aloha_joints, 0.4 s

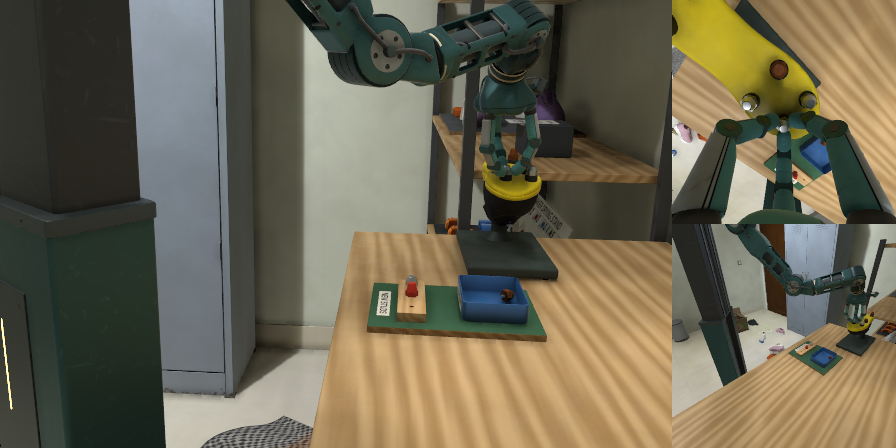R joints 18 36 70 38 -84 110, 618 -105 1005, 13 -3 -99, -61 -79 -6, 13, tips 0 -15 152, 13 8 153, -12 7 151. Torso joints 814. Base. Camera -434 -690 1207, 71 66 -25, 68 -73 1
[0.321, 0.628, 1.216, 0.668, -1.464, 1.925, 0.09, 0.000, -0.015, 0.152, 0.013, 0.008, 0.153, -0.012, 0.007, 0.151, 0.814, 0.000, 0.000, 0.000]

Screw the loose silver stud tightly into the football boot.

[0.318, 0.575, 1.388, 0.611, -1.422, 2.131, 0.13, 0.000, -0.017, 0.152, 0.016, 0.009, 0.152, -0.014, 0.008, 0.151, 0.814, 0.000, 0.000, 0.000]
